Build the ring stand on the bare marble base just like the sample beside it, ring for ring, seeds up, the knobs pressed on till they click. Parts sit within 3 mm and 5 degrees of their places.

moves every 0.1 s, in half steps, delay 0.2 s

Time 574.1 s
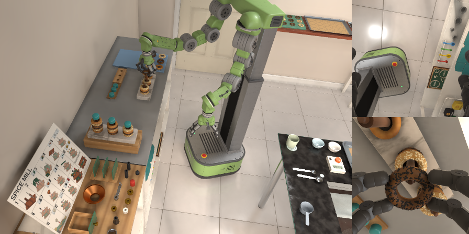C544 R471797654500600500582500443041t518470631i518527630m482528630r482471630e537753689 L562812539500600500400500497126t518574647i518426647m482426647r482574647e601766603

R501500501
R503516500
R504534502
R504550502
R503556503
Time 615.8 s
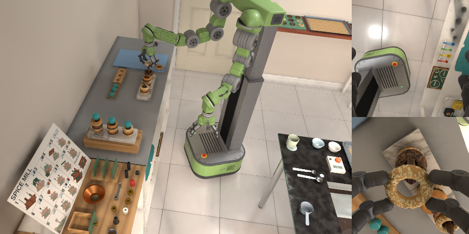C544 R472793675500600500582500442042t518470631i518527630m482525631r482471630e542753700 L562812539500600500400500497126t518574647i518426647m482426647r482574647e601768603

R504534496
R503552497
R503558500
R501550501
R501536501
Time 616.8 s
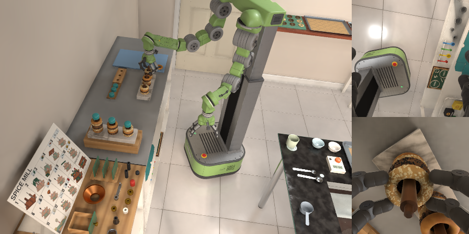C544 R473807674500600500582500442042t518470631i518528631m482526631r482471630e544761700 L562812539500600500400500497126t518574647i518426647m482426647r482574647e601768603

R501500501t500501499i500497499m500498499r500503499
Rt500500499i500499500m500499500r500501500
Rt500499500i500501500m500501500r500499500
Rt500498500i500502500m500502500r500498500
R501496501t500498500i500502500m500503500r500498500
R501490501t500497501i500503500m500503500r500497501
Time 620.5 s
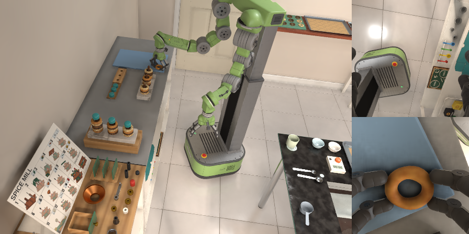C544 R489825712500600500582500442044t519469631i518528631m482527631r482471631e566772714 L562812539500600500400500497126t518574647i518426647m482426647r482574647e601768603

R501498501t500503499i500491498m500493497r500509498
R501482499t500505498i500490497m500491497r500510497
R499462493r500510497
R490436477
R483420461i500493498
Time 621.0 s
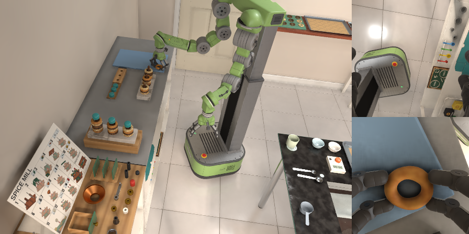C544 R489824712500600500582500442041t519470631i518526630m482525630r482472630e566772714 L562812539500600500400500497126t518574647i518426647m482426647r482574647e601768603

R474412442
R469414431
R464420422
R463428418e446442468 Le500502500
R460446412e445448464
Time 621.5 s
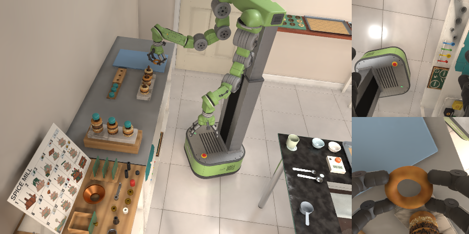C544 R484805701500600501582501442040t519470631i518526630m482524630r482472631e558763711 L562812539500600500400500497126t518574647i518426647m482426647r482574647e601768603

R460464409
R467484422
R474492445
R489498473
hold
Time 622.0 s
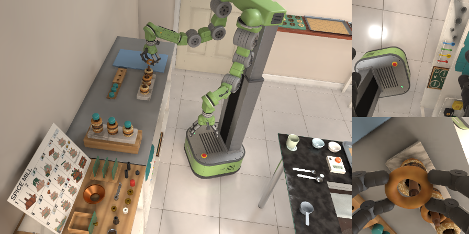C544 R474793679500600501582500442040t519470631i518526630m482524630r482472631e544753701 L562812539500600500400500497126t518574647i518426647m482426647r482574647e601768603

hold
hold
hold
hold
R500514500
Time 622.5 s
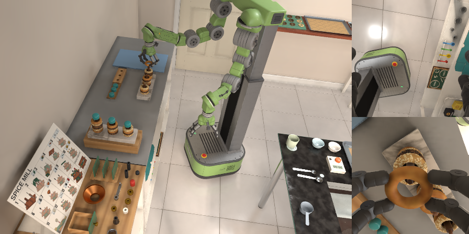C544 R473793675500600500582500442040t519470631i518526630m482524630r482472631e543752700 L562812539500600500400500497126t518574647i518426647m482426647r482574647e601768603

R501528499
R504542499
R503544500
R503540503
R501528501
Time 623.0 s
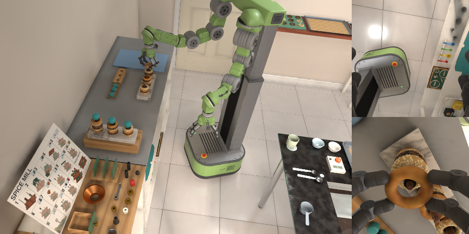C544 R473798675500600500582500442040t519470631i518526630m482524630r482472631e543755700 L562812539500600500400500497126t518574647i518426647m482426647r482574647e601768603

R501514501
hold
hold
Rm500494498r500509497
Rt500499504i500498504m500499504r500503503
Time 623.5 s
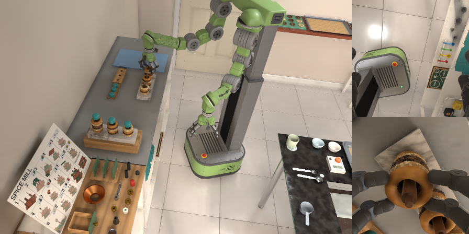C544 R473804675500600500582500442040t519470631i518526630m482525630r482472630e544759700 L562812539500600500400500497126t518574647i518426647m482426647r482574647e601768603

Rt500489512i500516515m500517515r500486515
Rt500467516i500536517m500537517r500466517
Rt500465511i500542510m500543510r500458510
Rt500471502i500527502m500528502r500473502
Rt500486499i500513499m500513499r500488499
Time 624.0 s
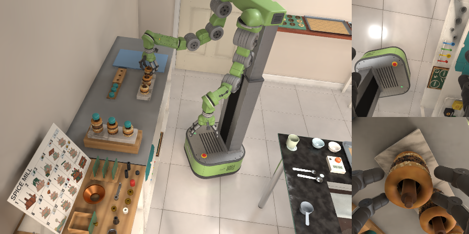C544 R473804675500600500582500442072t519456644i518543645m482543645r482457645e544759700 L562812539500600500400500497126t518574647i518426647m482426647r482574647e601768603

Rt500493499i500506499m500506499r500494499
hold
hold
R501488501 L501488501
R501472501e497474500 L501472501e499472499
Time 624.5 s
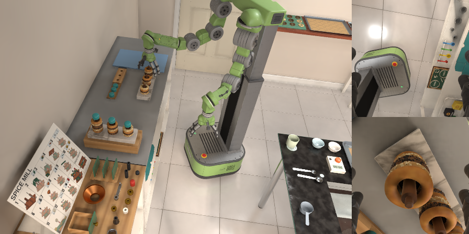C544 R473804675500600500582500442126t519426646i518574647m482573647r482426646e544759700 L562812539500600500400500497126t518574647i518426647m482426647r482574647e601768603

R501454501e497456500 L501456501e500454500
R503446503e497446500 L501444501e500446500
R503448503e497448500 L503446503e499450499
R503454503e499452501 L501452501e499452499
R501468501e500464500 L501470501e500466500
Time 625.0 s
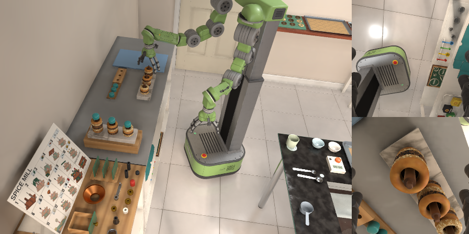C544 R473795675500600500582500442126t519426646i518574647m482574647r482426646e544751700 L562803539500600500400500497126t518574647i518426647m482426647r482574647e601760603

L501486501
hold
hold
hold
hold
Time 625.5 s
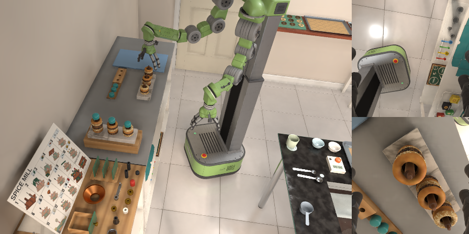C544 R473790675500600500582500442126t519426646i518574647m482574647r482426646e544744700 L562798539500600500400500497126t518574647i518426647m482426647r482574647e601753603

R505496523t500505500i500496500m500496500r500505500
R508496547t500511500i500491500m500491500r500510500
R509498575t500512500i500489500m500489500r500512500
R511498595t500510500i500489500m500489500r500512500
R512498608t500507500i500490500m500489500r500512500
R512498611t500505500i500490500m500489500r500512500
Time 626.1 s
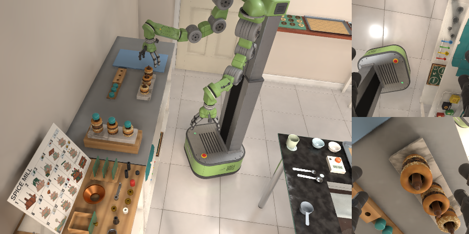C544 R473790683500600500582500442113t519436647i518565647m482565647r482436647e546745703 L562798539500600500400500497126t518574647i518426647m482426647r482574647e601753603

R513500610t500505500i500490500m500489500r500512500
R513500610t500506500i500490500m500489500r500512500
R512500608t500507500i500489500m500489500r500512500
R512498608t500508500i500489500m500489500r500512500
R514498607t500509500i500489500m500489500r500512500
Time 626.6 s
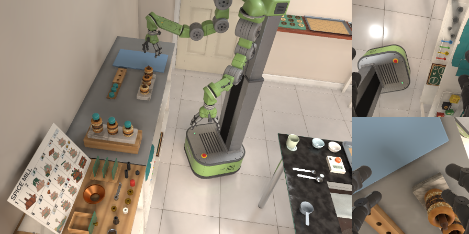C544 R476790710500600500582500442087t519446647i518549647m482548647r482454647e551746713 L562798539500600500400500497126t518574647i518426647m482426647r482574647e601753603

R511498601t500509500i500488500m500488500r500505500
R509500581t500509500i500494500m500495500r500505500
R506498557t500511500i500494500m500495500r500504500
R506498530t500501499i500497499m500497499r500502499
Rt500503499i500490498m500490498r500508498
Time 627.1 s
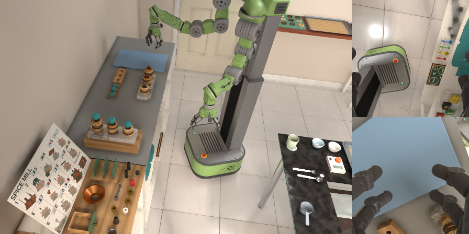C544 R478789736500600500582500442057t519460647i518533647m482532647r482468647e552745721 L562798539500600500400500497126t518574647i518426647m482426647r482574647e601753603

Rt500503500i500498500m500499500r500501500
hold
Rt500504501
Rt500502500i500497500m500497500r500502500
Rt500505499i500492498m500491498r500508498
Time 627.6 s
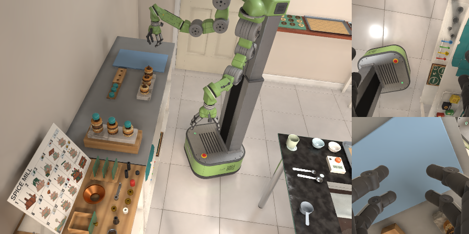C544 R479789740500600500582500442045t519467646i518528647m482528647r482472646e552744723 L562798539500600500400500497126t518574647i518426647m482426647r482574647e601753603

R501498499t500502500i500501500m500501500r500499500
hold
hold
hold
hold
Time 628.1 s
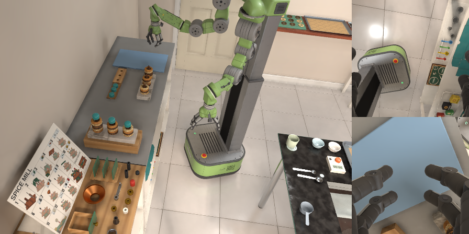C544 R479789739500600500582500442040t519471647i518527646m482527646r482473646e552744722 L562798539500600500400500497126t518574647i518426647m482426647r482574647e601753603

B501502500
B504506500
B509512500
B514519500
B520526500
B524532500
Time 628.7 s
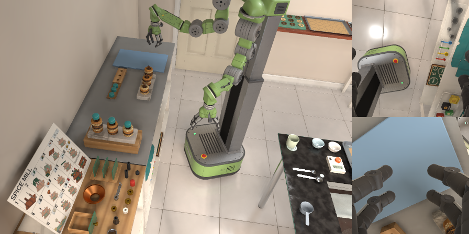C544 R478789738500600500582500442042t519471647i518529647m482529647r482471646e551744720 L562797538500600500400500497126t518574647i518426647m482426647r482574647e600753600

B529538500
B532543500
B536547500
B538551500
B541555500
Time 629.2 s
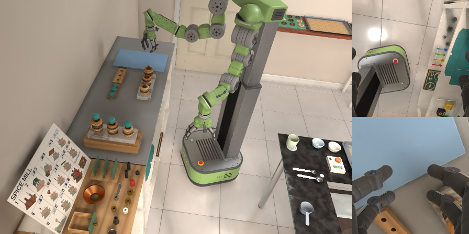C544 R470789717500600500582500442042t519471647i518529647m482529647r482471646e543744700 L553798517500600500400500497126t518574647i518426647m482426647r482574647e592753581

B543557500
B544559500
B545560500
B546561499
B546560499
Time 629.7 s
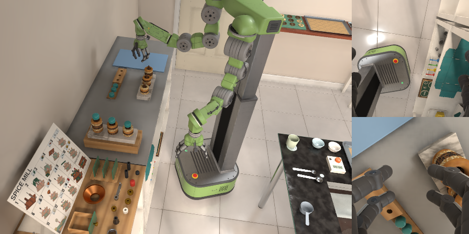C544 R456789685500600500582500442042t519471647i518529647m482529647r482471646e530744668 L540798485500600500400500497126t518574647i518426647m482426647r482574647e579753548

B545560500
B542557500
B541555500
B538551500
R504500504 B536547500
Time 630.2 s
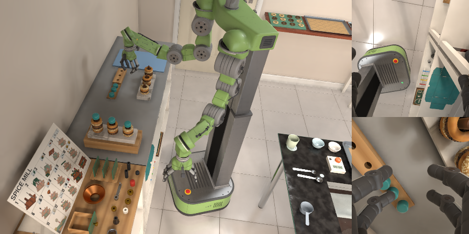C544 R442789649500600500582500442042t519471647i518529647m482529647r482471646e515744632 L525798449500600500400500497126t518574647i518426647m482426647r482574647e564753513

B532542500
B528537500
B523532500
B519526500
B514519500
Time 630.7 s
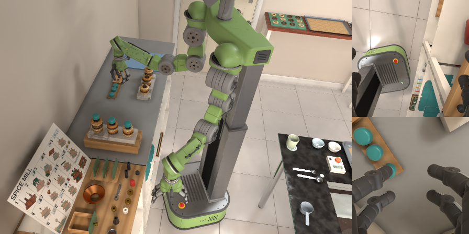C544 R431789622500600501582500442042t519471647i518529647m482529647r482471646e505745605 L514798421500600500400500497126t518574647i518426647m482426647r482574647e553753486

B509512500
hold
hold
hold
R494516514500492500500 B500500500
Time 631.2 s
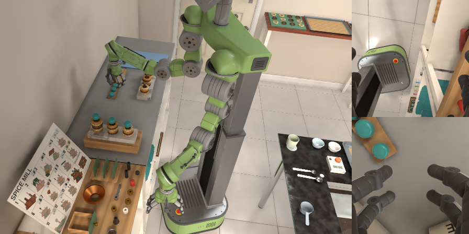C544 R427789611500600501582500442042t519471647i518529647m482529647r482471646e501745595 L510798411500600500400500497126t518574647i518426647m482426647r482574647e549753476

R485534519500484500500
R476548524500474500500
R473552527500468500500
R476552530501464501500
R479552533501462501500
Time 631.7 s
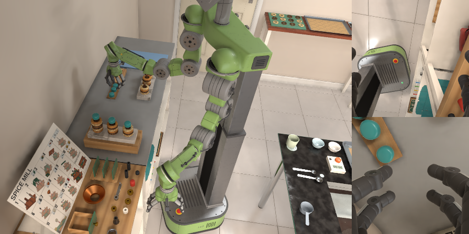C544 R425795616500600500587500451042t519471647i518529647m482529647r482471646e498746597 L511798412500600500400500497126t518574647i518426647m482426647r482574647e549753476

R480554534500462503500
R479554533500464503500
R483552526501470501500
R488542516501478501500
R494526508
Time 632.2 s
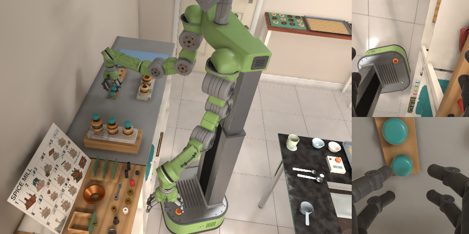C544 R418809624500600500598500481042t519471647i518529647m482529647r482471646e491747601 L511798412500600500400500497126t518574647i518426647m482426647r482574647e549753476

hold
hold
hold
hold
R500510494t500503500i500497500m500497500r500502500
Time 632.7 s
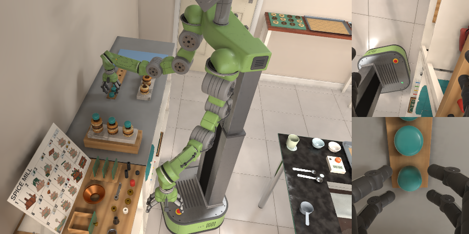C544 R416816626500600500600500491042t519471647i518529647m482529647r482471646e489747602 L510798412500600500400500497126t518574647i518426647m482426647r482574647e549753476

R498522491t500505500i500495500m500495500r500505500
R499526493t500505500i500495500m500495500
R500522497t500505500i500495500m500495500r500504500
R503516500t500505500i500495500m500495500r500504500
R503508500t500505500i500495500m500495500r500504500
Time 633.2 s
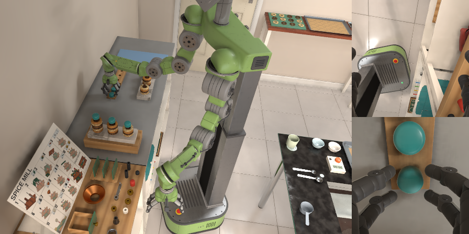C544 R415819625500600500600500491033t519476647i518525647m482525647r482475646e489748602 L510798412500600500400500497126t518574647i518426647m482426647r482574647e549753476

Rt500505500i500495500m500495500r500504500
R501500501t500505500i500495500m500495500r500504500
Rt500505500i500495500m500495500r500504500
Rt500503500i500495500m500498500r500504500
Rt500499500i500499500m500501500r500504501
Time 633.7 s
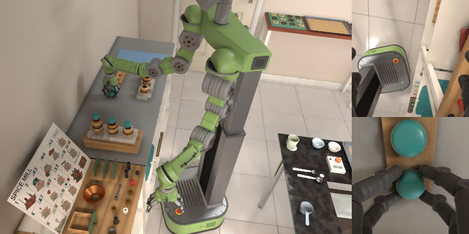C544 R415822625500600500600500491018t519483647i518518647m482518647r482481646e489749602 L511798412500600500400500497126t518574647i518426647m482426647r482574647e549753476

Rr500505500
Rt500505498i500494498m500494498r500503498
Rt500507498i500492497m500492497r500505497
Rt500505499i500493498m500493498r500504498
R503496500r500504499
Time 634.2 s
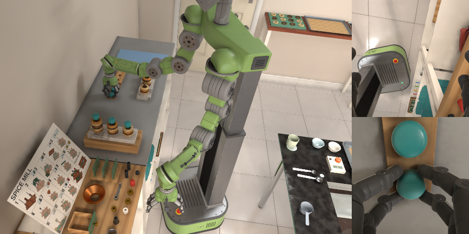C544 R415822625500600500600500491015t519485647i518516647m482518647r482484647e489749602 L510798412500600500400500497126t518574647i518426647m482426647r482574647e549753476

R504482502
R508466506
R523448519
R544440533
R563442551
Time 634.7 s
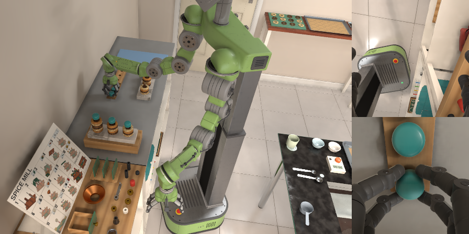C544 R416819625500600501600500491012t519486647i518514647m482516646r482483646e489748602 L510798412500600500400500497126t518574647i518426647m482426647r482574647e549753476

R576448563t499504498m500494498r500505498
R583454570t499505498i500494498m500493498r500506498
R584454572
R582456572
R583456570
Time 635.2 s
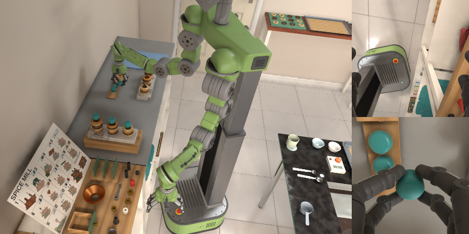C544 R431805638499600500600501491011t519487646i518514647m482516646r482484646e501748604 L511798412500600500400500497126t518574647i518426647m482426647r482574647e549753476

R584456572
R584458572
R586464573
R589472573
R583482570
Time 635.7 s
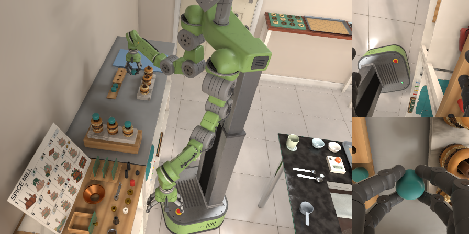C544 R451794656499600500600501491011t519487646i518514647m482516646r482484646e510745607 L510798412500600500400500497126t518574647i518426647m482426647r482574647e549753476

R574490563
R557498548
R540500532t500504499r500505498
R520498517t500502499i500497498m500495498r500504498
hold
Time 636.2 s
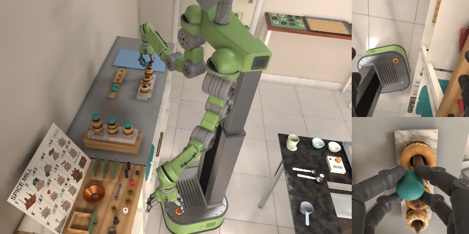C544 R470790673499600500600501491009t519488646i518512646m482516646r482484646e516742612 L510798412500600500400500497126t518574647i518426647m482426647r482574647e549753476

hold
hold
hold
hold
hold
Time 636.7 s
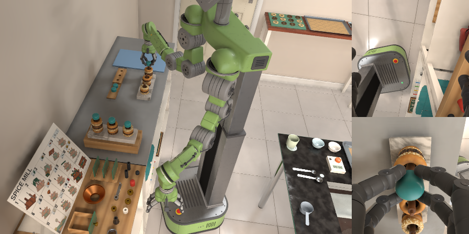C544 R473790675500600500600500491009t519488646i518512646m482516646r482483646e516741613 L510798412500600500400500497126t518574647i518426647m482426647r482574647e549753476

R501500499
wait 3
R504502502
R504508502
R504512502
R503514500
hold
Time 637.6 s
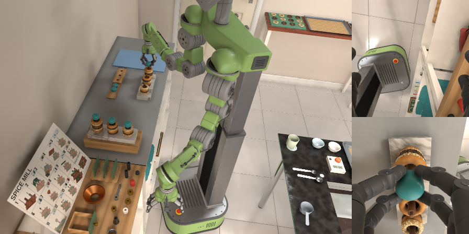C544 R473791675500600500600500491009t519488646i518512646m482516646r482483646e516742613 L510798412500600500400500497126t518574647i518426647m482426647r482574647e549753476

hold
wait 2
R503502500t499500500i500498500m500497499r500503499
R503506500t499494500i500506500m500503500r500497500
Rt499486501i500514501m500511501r500490501
Rt499485501i500516501m500513501r500489501
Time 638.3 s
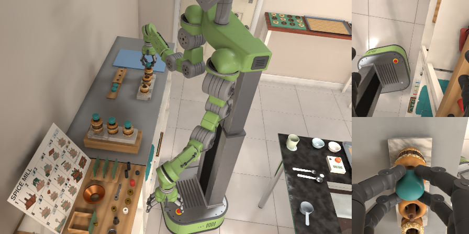C544 R473793675500600500600500491009t519487646i518513646m482516646r482483646e516743613 L510798412500600500400500497126t518574647i518426647m482426647r482574647e549753476

Rt500489500r500491500
R501496499t500495500m500505500
R495480494t500499500
R482462486
R456460470
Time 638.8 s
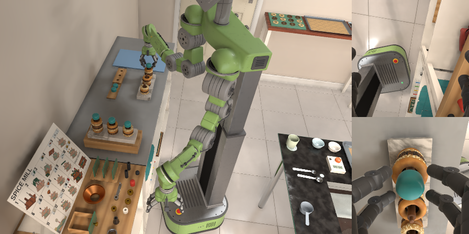C544 R473793675500600500600500491042t518471647i518528647m482528647r482472647e516743613 L510798412500600500400500497126t518574647i518426647m482426647r482574647e549753476

R430472453
R414492441
R408510438
R411528441
R413542444
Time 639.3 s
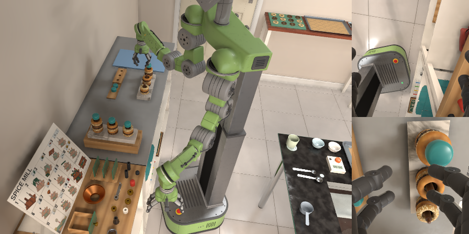C544 R460787666500600501600500491042t518471647i518529647m482529647r482471646e511740611 L511798412500600500400500497126t518574647i518426647m482426647r482574647e549753476

R419552447
R422556447
R422558447
R422558447
R423556448
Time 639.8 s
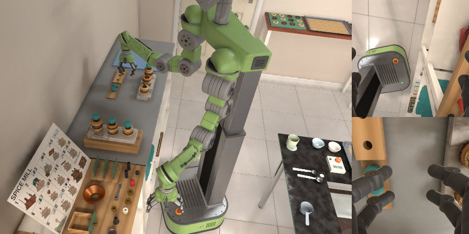C544 R437798652501600500600499491042t518471647i518529647m482529647r482471646e501745609 L510798412500600500400500497126t518574647i518426647m482426647r482574647e549753476

R429556451
R446550465
R467540479
R486522491
hold
